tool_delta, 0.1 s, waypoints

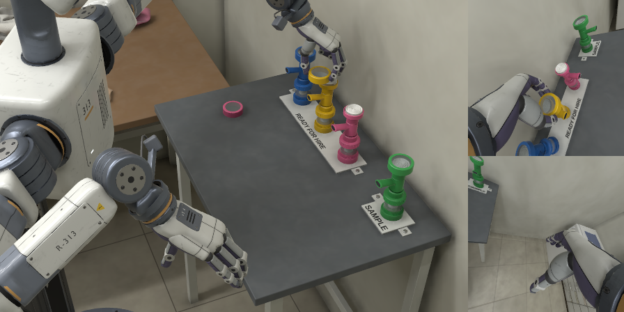R -58 867 732, 0 100 0, 99 0 -14, 96, tips 15 -12 123, 21 106 124, 4 106 125, -13 107 122, -28 104 102. L 202 988 1439, 0 100 0, -95 0 32, 48, tips 15 -12 124, 24 -75 125, 7 -76 125, -10 -42 56, -22 -41 52. Base. Camera 1186, -1 66 75, 100 1 0

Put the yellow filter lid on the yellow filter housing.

R499500499 L473483505500500496485t500484498i499509499m500508498r500499499l500500500 B500500500
